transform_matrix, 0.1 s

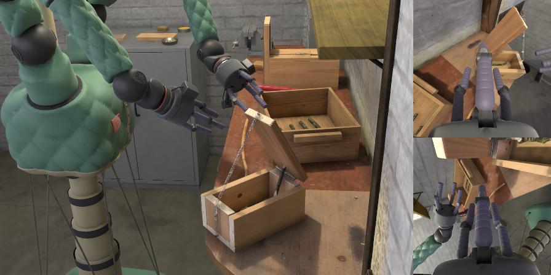R 544 -290 247, 63 51 -59, 6 -78 -62, 39. L 635 -163 257, 63 -70 -33, -49 -69 52, 56. Camera 792 -1398 762, -21 87 -44, 98 21 -5
right matrix: 0.777 0.060 0.626 0.544 -0.354 -0.781 0.514 -0.290 0.520 -0.621 -0.586 0.247; gripper: 0.039
left matrix: 0.597 -0.495 0.631 0.635 0.166 -0.694 -0.701 -0.163 0.785 0.523 -0.332 0.257; gripper: 0.056

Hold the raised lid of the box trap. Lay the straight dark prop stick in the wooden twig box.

right matrix: 0.684 0.073 0.726 0.572 -0.446 -0.746 0.494 -0.282 0.578 -0.661 -0.478 0.207
left matrix: 0.489 -0.600 0.633 0.640 0.264 -0.590 -0.763 -0.183 0.831 0.541 -0.130 0.235
